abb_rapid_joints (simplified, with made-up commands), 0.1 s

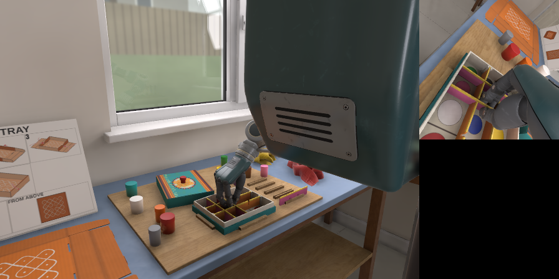R joints 42 58 -71 104 96 -49 -61, 415 -126 36, 1 5 -100, 3 100 5, 0, tips 15 38 125, 24 52 126, 7 52 126, -10 42 58, -22 41 53. Torso joints 703. Base. Camera -124 330 422, 78 -56 -26, -58 -81 -1
MoveAbsJ [42.1,57.9,-70.5,103.5,95.8,-48.9,-60.7], v10, fine, tool0;
g_MoveTo 0.0;
Set_thumb [14.8,38.0,124.6];
Set_index [23.9,51.8,126.2];
Set_middle [6.5,52.1,125.8];
Set_ring [-10.4,42.0,57.5];
Set_little [-21.7,41.2,52.6];
Set_torso [703.4];
Set_base [0.0,0.0,0.0];

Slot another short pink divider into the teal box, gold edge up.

MoveAbsJ [42.0,57.9,-70.5,103.5,95.9,-48.9,-60.8], v20, fine, tool0;
Set_thumb [14.8,36.0,124.6];
Set_index [23.9,53.8,126.2];
Set_middle [6.5,54.1,125.8];
Set_ring [-10.7,42.2,57.2];
Set_little [-20.8,40.3,53.2];
